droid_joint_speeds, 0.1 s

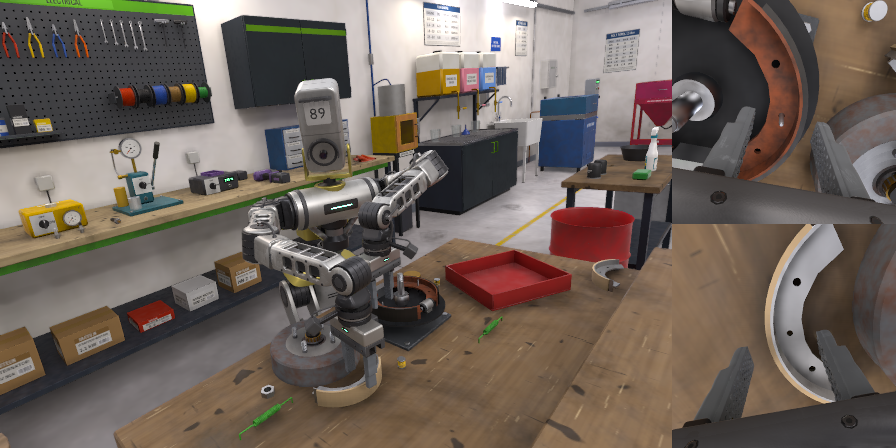R joints 93 23 -98 46 -83 87 -77, 606 -225 53, 0 0 -100, -99 -17 0, 55. L joints 113 -5 -113 70 121 -77 86, 451 -76 105, 0 0 -100, 33 -95 0, 49. Torso joints 305. Base. Camera 1226 -518 567, -88 39 -28, 43 90 -10

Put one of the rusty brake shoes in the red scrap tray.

[0.00, 0.00, 0.00, 0.01, 0.00, 0.00, 0.01, 0.50, -0.10, -0.01, -0.11, 0.05, -0.06, 0.16, 0.03, 0.56, 0.001, 0.000, 0.000, 0.00]
